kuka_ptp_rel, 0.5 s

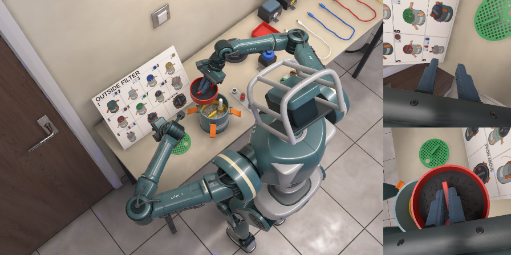R joints 76 32 -77 98 -86 67 -28, 468 -2 207, 1 55 -84, 100 -1 0, 7. L joints 79 70 -83 134 -126 80 -23, 434 266 210, 54 6 -84, -84 2 -54, 30. Torso joints 432. Base. Camera -220 553 1655, 36 -25 -90, -65 -76 -5

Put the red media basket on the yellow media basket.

R: PTP_REL {A1 -0.48, A2 4.60, A3 -2.18, A4 13.60, A5 -3.86, A6 -3.14, A7 9.86}
R: GRIP(0.2)
L: PTP_REL {A1 0.13, A2 -0.05, A3 0.10, A4 -0.05, A5 0.22, A6 0.12, A7 -0.09}
SET_torso({t1 -1.1})
